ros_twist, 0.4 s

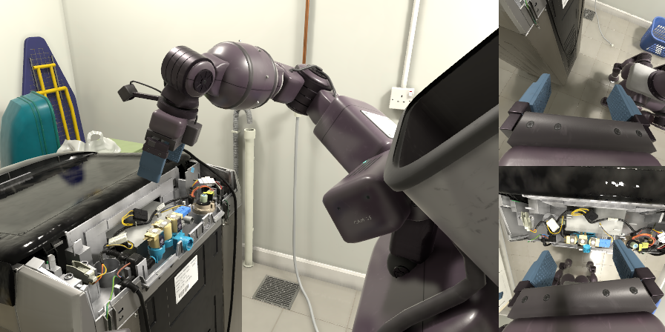R 730 -83 188, 32 11 -94, 25 -97 -3, 94. L 501 276 63, 23 -74 -63, -97 -25 -6, 94. Camera 321 457 448, 37 -85 -37, -92 -40 1

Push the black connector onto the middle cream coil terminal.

right_twist: {linear: {x: -0.003, y: -0.007, z: 0.000}, angular: {x: -0.02, y: 0.05, z: -0.04}}
right_gripper: {position: 0.094}
left_twist: {linear: {x: 0.000, y: 0.000, z: 0.000}, angular: {x: 0.00, y: 0.00, z: 0.00}}
left_gripper: {position: 0.094}
